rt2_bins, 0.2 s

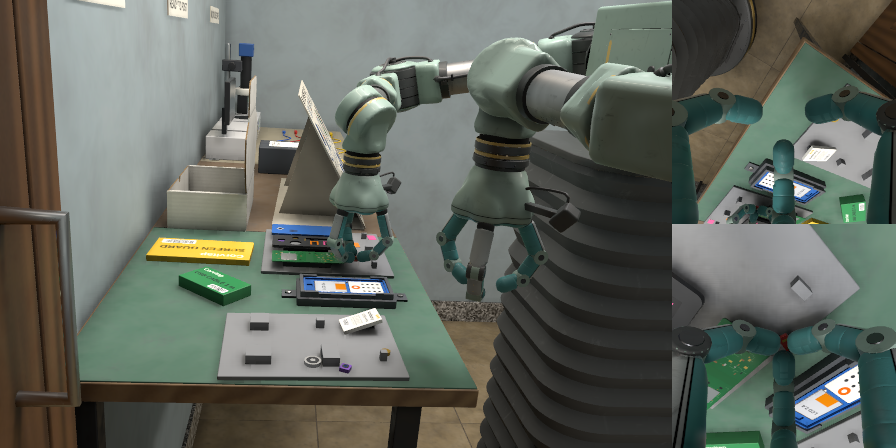R 470 -80 887, 0 0 -100, -23 97 0, 8, tips 0 -12 133, 11 6 133, -10 6 133. L 358 214 965, 0 0 -100, 47 88 0, 36, tips 0 26 133, 22 -13 133, -22 -13 133. Base. Camera 599 846 1235, -10 -95 -29, -99 8 7

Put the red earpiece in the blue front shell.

0 140 142 135 128 128 139 255 128 128 128 128 128 128 128 128 128 128 128 128 128 128 128 191 128 128 128 128 128 128 128 128 128 128 128 128
